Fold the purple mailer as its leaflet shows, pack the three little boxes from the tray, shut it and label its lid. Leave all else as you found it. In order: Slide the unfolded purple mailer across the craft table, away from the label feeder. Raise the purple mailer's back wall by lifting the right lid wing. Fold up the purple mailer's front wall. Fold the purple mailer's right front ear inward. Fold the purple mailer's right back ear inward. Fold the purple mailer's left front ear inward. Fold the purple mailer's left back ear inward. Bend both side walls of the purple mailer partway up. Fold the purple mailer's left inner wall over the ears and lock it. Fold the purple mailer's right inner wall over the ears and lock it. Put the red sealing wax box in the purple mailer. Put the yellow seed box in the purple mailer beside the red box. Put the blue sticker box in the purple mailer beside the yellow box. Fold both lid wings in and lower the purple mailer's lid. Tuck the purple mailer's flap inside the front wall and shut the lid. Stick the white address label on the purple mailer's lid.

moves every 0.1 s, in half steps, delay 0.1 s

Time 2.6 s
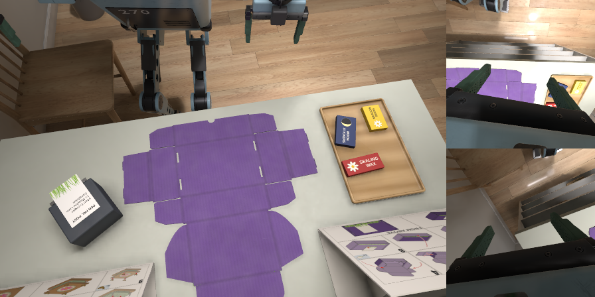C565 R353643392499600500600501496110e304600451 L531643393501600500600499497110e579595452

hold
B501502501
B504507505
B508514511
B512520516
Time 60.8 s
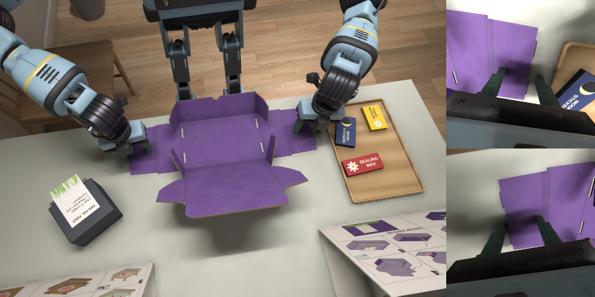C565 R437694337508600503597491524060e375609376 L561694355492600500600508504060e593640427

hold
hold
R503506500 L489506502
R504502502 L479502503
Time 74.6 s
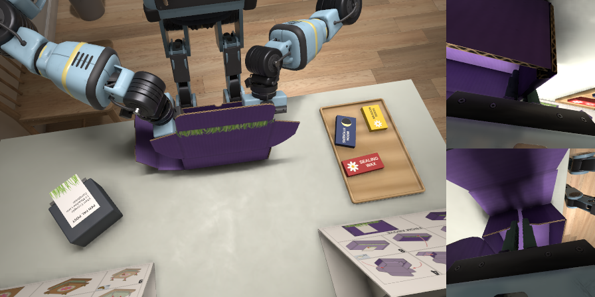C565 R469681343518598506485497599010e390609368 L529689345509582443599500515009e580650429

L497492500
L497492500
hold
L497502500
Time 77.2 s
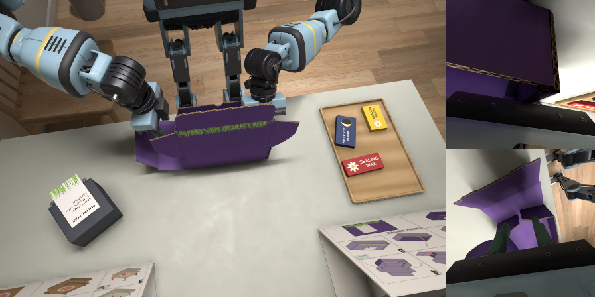C565 R458671344518598505512493599050e381604370 L529692345508583445599500515010e580650429

R414490489517578498500
R426504487521576494500
R436512483526574490500
R440520479526574487500e460498537
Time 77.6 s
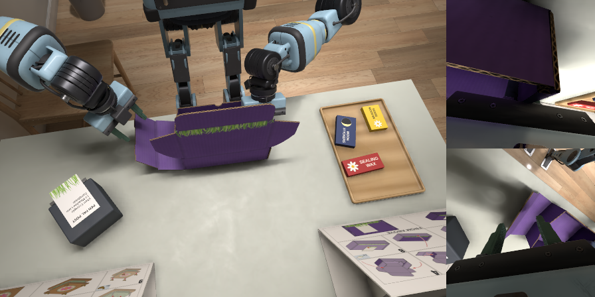C565 R440669342524597506563480575060e366601380 L529692345508583445599500515010e580650429

R444522478525574485500
R446524479527574486500
R454528480526568484500
R489550488516542485500
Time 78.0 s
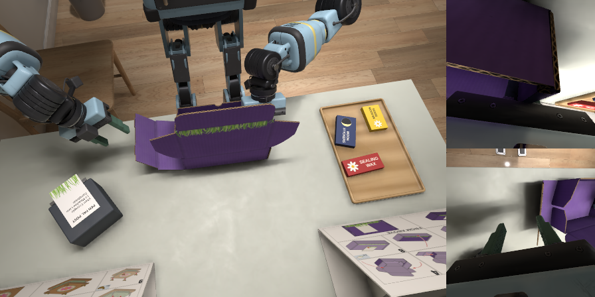C565 R428673338539592508588461525060e358602388 L529692345508583445599500515010e580650429

R530566500508514488500
R558534507503502489500
R570486508502500490500
R577462510e519492477
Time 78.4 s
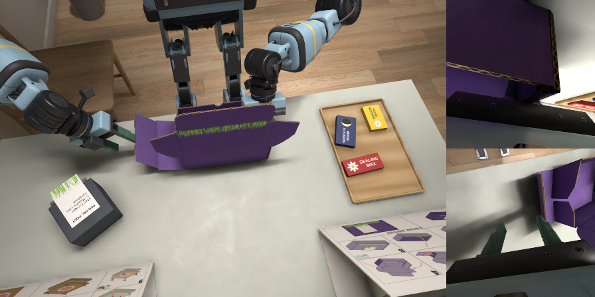C565 R434681338548587507586451512060e359607389 L529692345508583445599500515010e580650429

R584464512
R589472511499498501500
R587484512498498504500
R579496512500500508500
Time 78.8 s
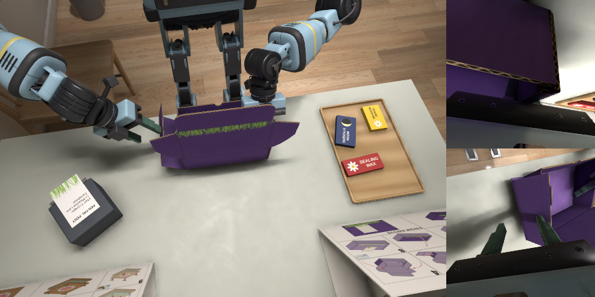C565 R452674341549587507586451512060e365607383 L529692345508583445599500515010e580650429

R569506510498500513500
R557514502489500518500
R548520496482500519500e551498467
R537520490478502520500
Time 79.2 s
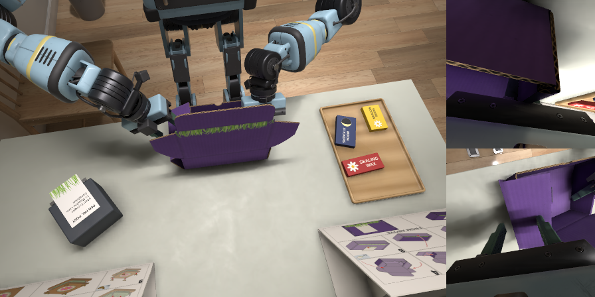C565 R466675343540592502591460514060e376608375 L529692345508583445599500515010e580650429

R526522487475502520500
R518524487472504520500
R512526486472504520500
R505524487471506519500
